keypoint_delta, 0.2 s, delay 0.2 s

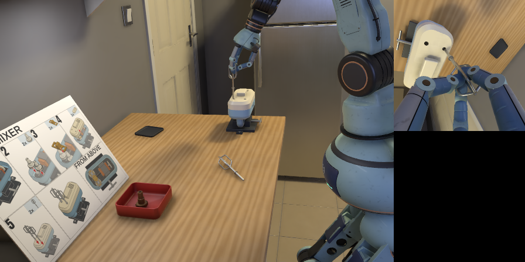R 117 310 1337, -41 91 7, -86 -41 30, 0, tips 0 1 141, 9 1 146, -3 5 143. Base. Camera 550, -3 37 93, 100 7 0

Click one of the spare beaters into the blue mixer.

R500483503516508490488495503t500510493i472489480m518487485 B500500500
